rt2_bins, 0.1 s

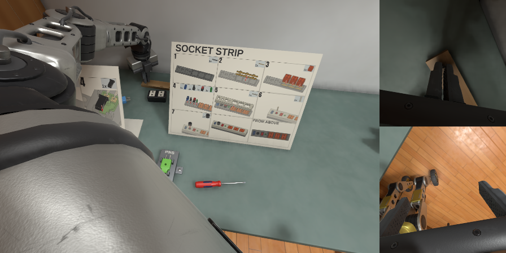R 270 -354 1140, 0 0 -100, 0 -100 0, 110. L 403 649 829, 2 12 -99, 99 -13 0, 5. Base. Head 46 53. Camera 92 53 1331, 42 43 -80, 72 -70 0

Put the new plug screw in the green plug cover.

0 128 128 128 128 128 128 0 128 128 132 128 128 128 254 128 128 128 128 128
